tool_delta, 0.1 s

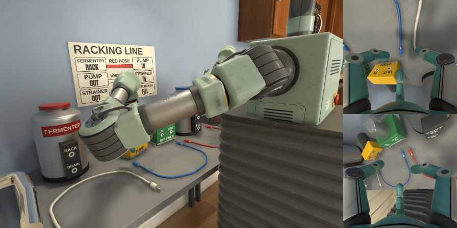R 147 155 977, -53 85 5, 84 53 -16, 60, tips 0 -47 147, 29 17 136, -29 17 136. L -144 284 711, 5 98 18, -25 19 -95, 59, tips 0 46 146, 29 -16 135, -29 -17 135. Base. Camera 410, -1 24 97, 100 4 0

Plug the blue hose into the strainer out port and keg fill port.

R490507539491503539489t500512490i497499497m503498496 L515505548484502534490t500488489i498501498m502501498
